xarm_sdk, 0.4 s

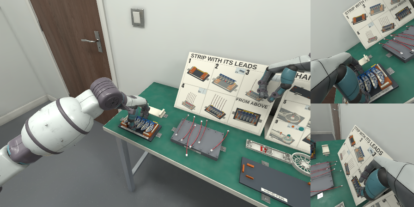R 764 -380 197, -24 20 -95, 94 31 -17, 14, tips 21 40 153, 30 75 154, 6 75 154. L 736 131 38, 3 -4 -100, -90 42 -5, 62, tips 21 -14 153, 30 -97 155, 6 -97 154. Base. Camera 242 9 531, 79 8 -61, 10 -100 0
right.set_servo_cartesian([764.0, -380.3, 196.7, -170.0, -14.8, 105.7])
right.set_gripper_position(103)
right.move_thumb(21.4, 40.2, 153.5)
right.move_index(29.8, 75.0, 154.2)
right.move_middle(5.9, 75.1, 154.3)
left.set_servo_cartesian([735.6, 130.7, 38.4, -177.3, -1.2, -115.1])
left.set_gripper_position(444)
left.move_thumb(21.1, -14.5, 153.2)
left.move_index(29.7, -97.0, 154.7)
left.move_middle(6.0, -97.0, 154.3)
base.move(0.0, 0.0, 0.0)

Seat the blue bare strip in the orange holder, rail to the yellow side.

right.set_servo_cartesian([764.0, -380.5, 196.6, -170.0, -14.8, 105.7])
right.set_gripper_position(101)
right.move_thumb(21.6, 40.2, 153.5)
right.move_index(29.7, 75.9, 154.6)
right.move_middle(5.9, 74.7, 154.6)
left.set_servo_cartesian([735.8, 130.3, 32.9, -177.3, -1.2, -115.1])
left.set_gripper_position(335)
left.move_thumb(23.1, -20.5, 153.2)
left.move_index(29.7, -93.0, 154.4)
left.move_middle(6.0, -95.1, 154.0)
base.move(-0.1, 0.2, 0.0)
